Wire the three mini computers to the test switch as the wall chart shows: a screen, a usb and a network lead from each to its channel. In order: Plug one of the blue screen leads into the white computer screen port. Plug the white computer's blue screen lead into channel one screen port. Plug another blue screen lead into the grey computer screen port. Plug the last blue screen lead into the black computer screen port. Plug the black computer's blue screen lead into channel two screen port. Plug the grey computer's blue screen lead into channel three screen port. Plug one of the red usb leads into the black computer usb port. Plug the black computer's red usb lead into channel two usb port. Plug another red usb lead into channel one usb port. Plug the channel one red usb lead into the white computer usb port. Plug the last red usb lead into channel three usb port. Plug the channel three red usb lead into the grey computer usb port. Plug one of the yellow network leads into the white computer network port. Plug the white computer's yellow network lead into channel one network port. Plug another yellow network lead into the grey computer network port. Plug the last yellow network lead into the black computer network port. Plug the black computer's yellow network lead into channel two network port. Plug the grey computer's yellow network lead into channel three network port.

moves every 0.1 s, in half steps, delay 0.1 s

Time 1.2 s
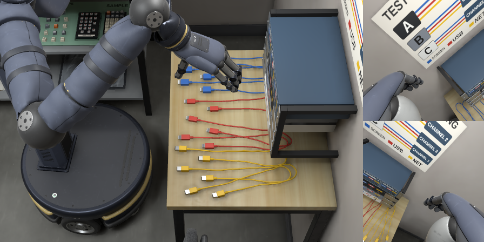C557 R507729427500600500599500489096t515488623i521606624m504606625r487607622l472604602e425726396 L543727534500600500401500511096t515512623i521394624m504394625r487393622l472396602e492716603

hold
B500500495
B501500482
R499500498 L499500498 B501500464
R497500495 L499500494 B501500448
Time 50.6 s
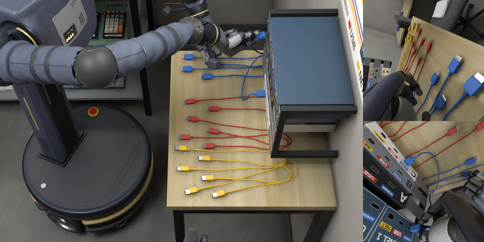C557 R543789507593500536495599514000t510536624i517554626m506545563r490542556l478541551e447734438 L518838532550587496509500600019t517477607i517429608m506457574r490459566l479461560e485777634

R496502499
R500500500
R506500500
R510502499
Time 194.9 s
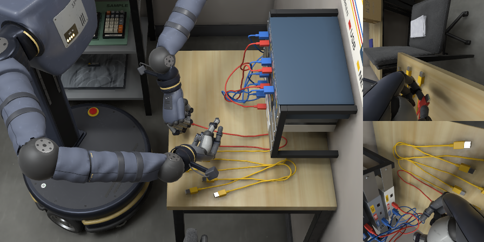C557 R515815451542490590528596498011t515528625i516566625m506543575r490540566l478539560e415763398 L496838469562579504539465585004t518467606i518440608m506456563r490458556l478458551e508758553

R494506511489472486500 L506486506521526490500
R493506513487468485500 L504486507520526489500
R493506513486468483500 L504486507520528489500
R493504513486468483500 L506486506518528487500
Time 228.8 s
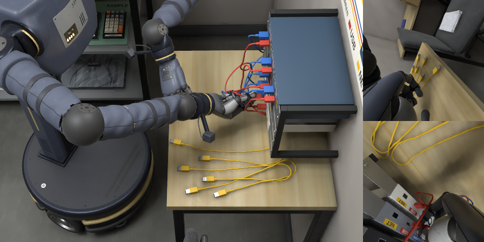C557 R541814473591484538510598517000t513539623i516556625m507545563r490542556l478542551e438755415 L493829483550587496507500600014t517474606i517432608m507457575r490460566l479461560e509789580

R508498500514492506500
R514500497513494504500
R516500498511494503500
R514500500
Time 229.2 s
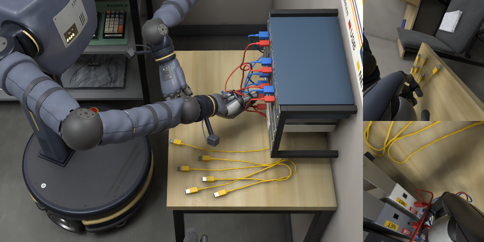C557 R543814473590484541506597525000t513539623i516556625m507545563r490542556l478542551e437761414 L493829483550587496507500600014t517474606i517432608m507457575r490460566l479461560e509789580

R513500498
R510498499501500499500
hold
hold
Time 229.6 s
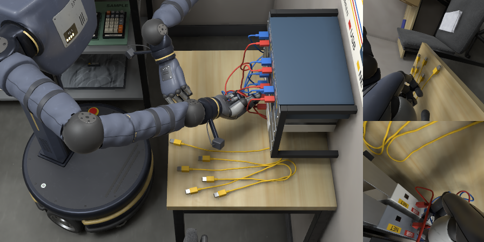C557 R544814473589483542505596528000t512539623i516556625m507545563r490542556l478542551e438762414 L493829483550587496507500600014t517474606i517432608m507457575r490460566l479461560e509789580

hold
R508496500504502499500
R511494500508502500500
R517494497508500500500
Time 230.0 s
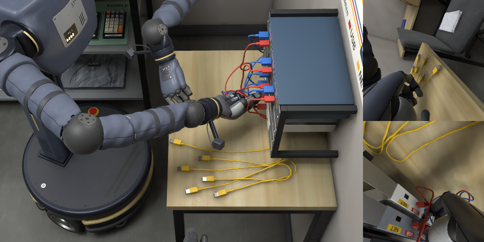C557 R544814473589482541505595530000t512539623i516556625m507545563r490542556l478542551e437764413 L493829483550587496507500600014t517474606i517432608m507457575r490460566l479461560e509789580

R523494497
R525494497501502499500
R528492497
R524492498500502497500
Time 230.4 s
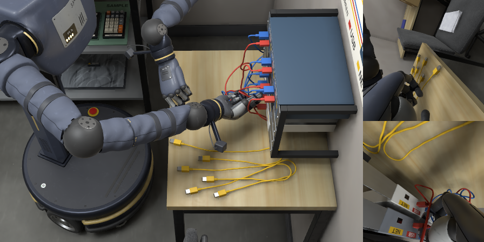C557 R546814473589482541504594533000t510540623i516556625m507545563r490542556l478542551e438766414 L492829483550587496507500600014t517474606i517432608m507457575r490460566l479461560e509789580

hold
R520492497
hold
hold
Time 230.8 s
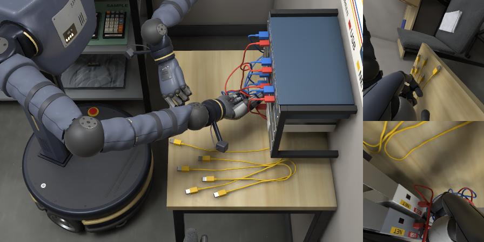C557 R546814473589482541504594533000t510540623i516556625m507545563r490542556l478542551e438766414 L492829483550587496507500600014t517474606i517432608m507457575r490460566l479461560e509789580

R513492498
R506492500
R501492501
R499492501t508530486i507467482
R499492501t506519492i504478489m500500502r500500502l500499501
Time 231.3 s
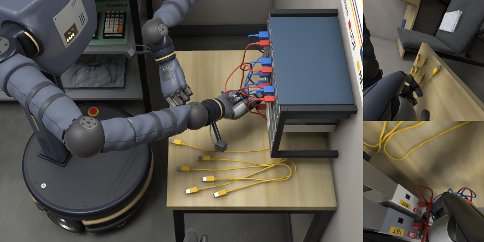C557 R546814473590481540505594533000t511539623i516556625m507545563r490542556l478542551e438766413 L493830483550587496507500600014t517474606i517432608m507457575r490460566l479461560e509789580

Rt504497500i501500498m500498506r500498506l501499503
R501494501500502500500t503480502i499517500m500497508r500499505l501498507
Rt502477501i498519500m499499508r500498508l501498506
R499498501500502500500t501480501i498520500
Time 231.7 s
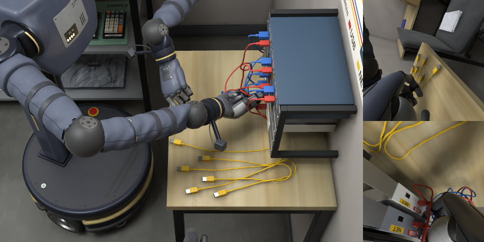C557 R546813473590481540505594533016t515525625i516569625m507543570r490541562l479540557e438764414 L493829483550587496507500600014t517474606i517432608m507457575r490460566l479461560e509789580

R494502500t500493500i499508500m500501504r501499505l500499503
R480502497499498499500i500504500r501500504
R462500496496492496500i500501500
R443498495496490493500
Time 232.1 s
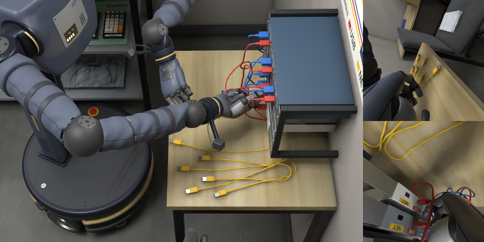C557 R543813473589481540506595532028t515517625i515577625m506544574r490540568l478539560e435765411 L493830483550587496507500600014t517474606i517432608m507457575r490460566l479461560e509789580

R433496493494488492500i500499500r500500499
R432496489493484490500i500498500r499500498
R438498486493482490500t500505499i500497500
R445500479491480489500t500506499i500496500
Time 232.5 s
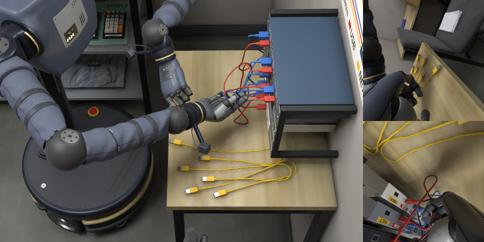C557 R529812471583478550509596528027t515518625i515576625m507544574r490540567l478539560e423767402 L493829483550587496507500600014t517474606i517432608m507457575r490460566l479461560e509789580

R453502471489476486500t500505500i500496500r500500499 L500500497
R462504462486474483500t500503500i500496500e450528476 L497504486500504500500
R471504455484472482500t500503500i500496500e456528482 L493510470500508500500
R481502453484470482500i500496500 L490518448500514500500
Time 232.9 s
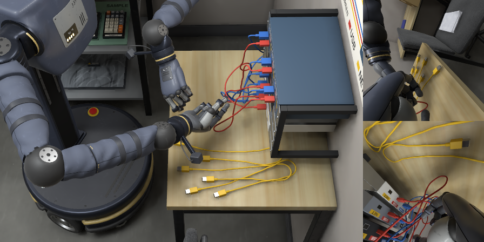C557 R519813465571475566515597521019t515524624i515572625m507544574r490540566l478539560e412773397 L492830481550587495509500600014t517474606i517432608m507457575r490460566l479461560e509790577

R487504453486470483500t501507499i501493499m500500499r500500499l501500499 L487524428500520500500
R494502452486470483500t500501500i500498500m499500500l501500500 L485528421500522500500
R500500452486472483500t501508498i501492498m500500499l500500499 L485526424499522499500
R503500463489478486500t499498501i499502501m500500501l500500501 L488520441499518499500
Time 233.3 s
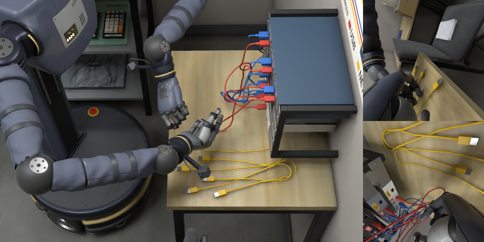C557 R516813454548475584524596514011t516528624i516566625m506544574r490540566l479539559e410778397 L489836463549587488525499597014t517474606i517432608m507457575r490460566l479461560e507793565

R501500476491484489500 L491514460499512501500
R500498489t499495501i499504501 L496506482499506501500
R500498497499496499500
hold
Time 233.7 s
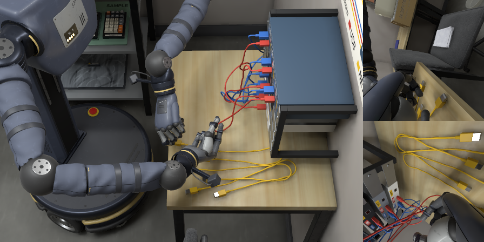C557 R516813451541477588528595512014t515526624i515568625m507544574r490540566l479539560e411780397 L488838458548587485530500595014t517474606i517432608m507457575r490460566l479461560e506793561

hold
L500516500500498500500
L500532500501496501500
L500542500500496503500e493520499
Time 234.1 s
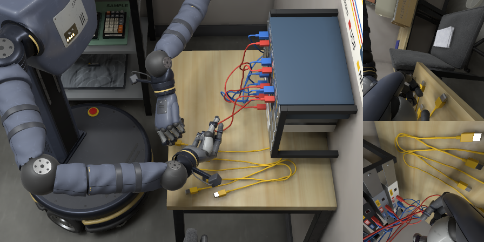C557 R516813451540477589528595512015t515526624i515568625m507544575r490540566l479539560e412779397 L488841458547587486529500596014t517474606i517432608m507457575r490460566l479461560e506795561

L500544500
L500536500
L499524501t500496500i500504500
L500510500t501495500
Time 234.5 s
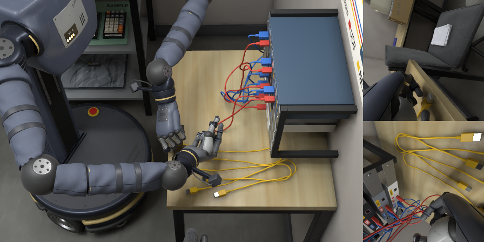C557 R516813451540477589528595512015t515526624i515568625m507544575r490540566l479539560e412780397 L488848458547587486528500596014t517474606i517432608m507457575r490460566l479461560e504799561

L500504500i501505500
Li501505500
L499500501500498497500i501505500
Lt500499500i500505500
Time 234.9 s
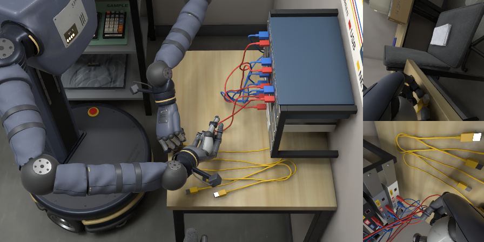C557 R516813451540477589528595512015t515526624i515568625m507544575r490540566l479539560e411780397 L488849458548587486528500596006t518469606i518439608m507457575r490460566l479461560e504800561

Lt500498500i500505500
Li499500500
Lt500496498i501504498m500500499r500499499l500500499
L500502500499500499500t501492495i502508495m500500497r500500497l501500497
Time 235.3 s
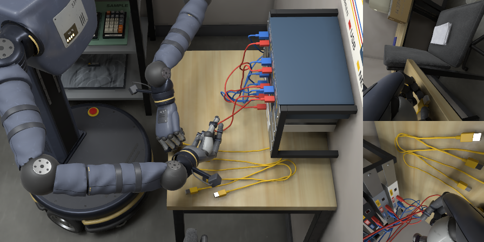C557 R516813451540477589528595512015t515526624i515568625m507544575r490540566l479539560e411780397 L488849458548587486527500596004t518467606i518441608m507457574r490460566l478461559e504800561

L500498500500502497500t501488494i502512493
L499482501503504497500t501493497i502508496m500500497r500500497
L500464500506508494500t500495497i501507496m500500497r500500497l501500498
L503458503510514490500t500497498i501505497m500500497r500500497l501500498
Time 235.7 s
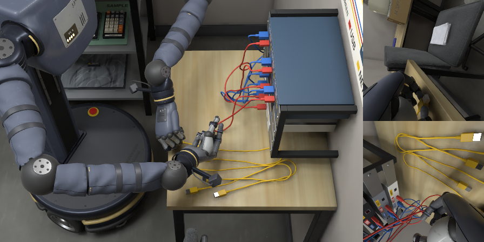C557 R516813451540477589528595512015t515526624i515568625m507544575r490540566l479539560e411780397 L488846458550585486530498595003t518467606i519441608m507457571r490460562l479461556e505797560

R499500501 L507462507514520486500m500500497r500500497l500500498
R499502501496494496500 L510472510517524483500m500500497r500500497l500500498
R497504503491488492500 L511480511518528481500m500500497l500500498
R494506506487480487500 L513484513518528481500m500500497r500499497l500499498
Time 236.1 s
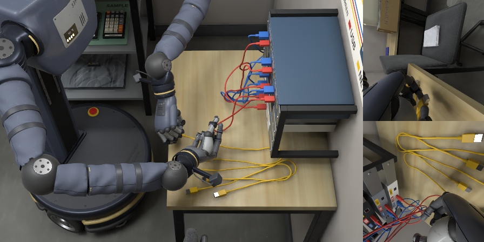C557 R515814452534479592531594510015t515526624i515568625m507544575r490540566l479539560e412780398 L491839460559580486547480586003t518467606i518441608m507457566r491460559l479461553e508786558

R493508507484474485500 L513484513518526481500e508450494
R494508509484472482500 L513484513518526481500m500499497l500499498e507446493
R493508510484470482500 L513484513518528481500e504454493
R493506510483470483500 L513484513520528480500i501506497r499499499l500499499
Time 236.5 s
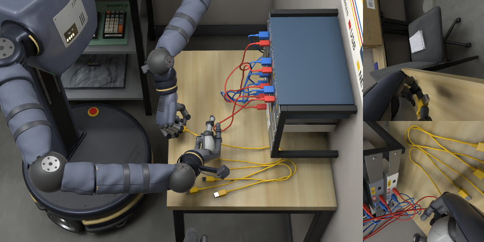C557 R513816454511487599541591507015t515526624i515568625m507544575r490540566l479539560e417781400 L494835463567572484559462571004t518467606i518441608m507456563r491459557l479459551e509776557

R494504509483472483500 L513484513520528480500
R493506510484472482500 L513484513518526481500
R493508510483470480500 L513486513518526481500m500499500r500498499
R492508511481470482500 L511486514518528481500
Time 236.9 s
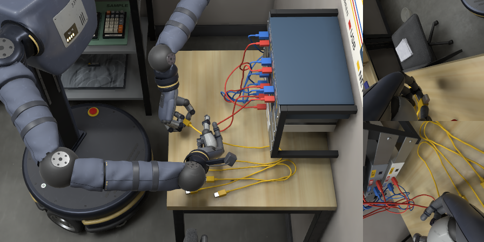C557 R511818456488500599552585506015t515526624i515568625m507544575r490540566l479539560e423781403 L497832466573565479565444551004t518467606i518441608m507455563r490458556l478459551e510768556

R493506513483472483500 L514484514518528481500
R492506511483472483500 L514484514520526480500
R493504510483470483500e524484515 L514484514520526480500
R492504511483470480500 L514484514518528481500
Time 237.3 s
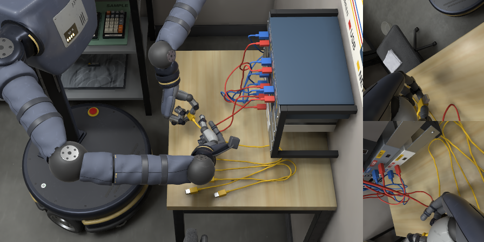C557 R508820457471513595560580508015t515526624i515568625m507544575r490540566l479539560e428779406 L500828468577558473564430532004t518467606i518441608m507455563r490457556l478459551e509761555

R493506513484472482500 L513484515518526481500
R494506511486478486500 L510486513514520486500
R494502509490484490500 L507490507510516490500
R497502503494492494500 L504496504506508494500
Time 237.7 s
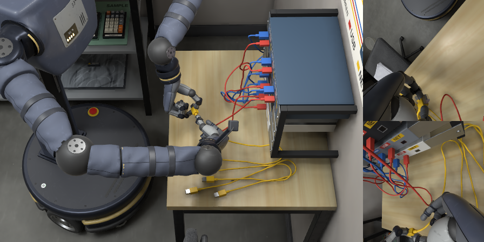C557 R506821459457526586567573511015t515526624i515568625m507544575r490540566l479539560e431777409 L502826470578553466560421514004t518467606i518441608m507455563r490457556l478459551e509757556

hold
R500500500
hold
R497500503
R493502513497498503500
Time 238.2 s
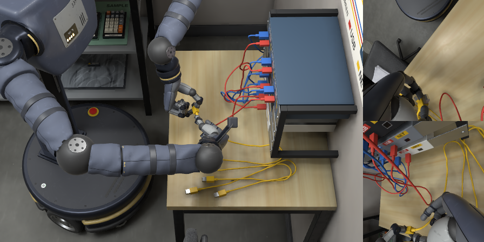C557 R506821459457527586568573511015t515526624i515568625m507544575r490540566l479539560e431777409 L502825470578553466559420513004t518467606i518441608m507455563r490457556l478459551e509756555

R487504524494496506500
R485504533494496506500
R482506536496496504500t500504500i500496500
R483506531497498503500t500505500
